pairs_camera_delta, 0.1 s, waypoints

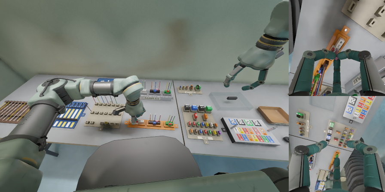R 390 -56 428, 0 67 74, -28 71 -64, 58, tips 0 -37 146, 32 19 147, -32 18 147. L -50 123 562, 0 67 75, -83 -42 38, 5, tips 0 10 132, 9 -5 132, -10 -6 132. Base. Camera 569, 0 -67 -74

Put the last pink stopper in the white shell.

R: position x=+0 y=+0 z=+0 rotation rx=+0.1 ry=-0.3 rz=+0.3 grip=-1 thumb thumb_x=+0 thumb_y=+0 thumb_z=+0 index index_x=+1 index_y=+0 index_z=+0 middle middle_x=+1 middle_y=-1 middle_z=-1 | L: position x=-2 y=+1 z=+2 rotation rx=-1.1 ry=-0.4 rz=-1.9 grip=-5 thumb thumb_x=+0 thumb_y=-10 thumb_z=-7 index index_x=-14 index_y=+8 index_z=-11 middle middle_x=+13 middle_y=+7 middle_z=-10 | base forward=+1 left=+0 turn_left=+0.0
